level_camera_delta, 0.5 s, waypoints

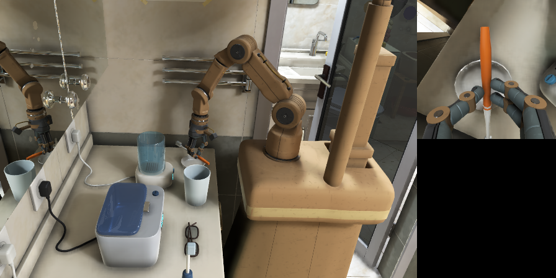R -7 698 1100, -5 100 -6, -73 -8 -68, 6, tips 0 -10 122, 10 11 122, -10 10 123. Camera 1608, 3 50 87, 100 -5 0

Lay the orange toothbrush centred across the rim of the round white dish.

R502508498501500501494t500512494i500491497m500490496
